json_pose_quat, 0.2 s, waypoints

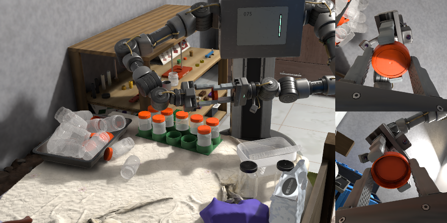R 455 -223 268, -18 98 0, -71 -13 69, 55. L 454 -214 267, 17 -99 0, 32 5 95, 54. Base. Camera 1943 -280 923, -90 -7 -44, -6 100 -5
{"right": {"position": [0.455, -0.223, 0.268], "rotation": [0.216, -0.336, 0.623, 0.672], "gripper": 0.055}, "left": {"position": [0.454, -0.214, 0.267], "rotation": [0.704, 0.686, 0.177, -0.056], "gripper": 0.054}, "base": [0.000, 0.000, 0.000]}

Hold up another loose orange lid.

{"right": {"position": [0.455, -0.223, 0.267], "rotation": [0.216, -0.336, 0.624, 0.672], "gripper": 0.045}, "left": {"position": [0.453, -0.214, 0.268], "rotation": [0.704, 0.685, 0.178, -0.054], "gripper": 0.045}}
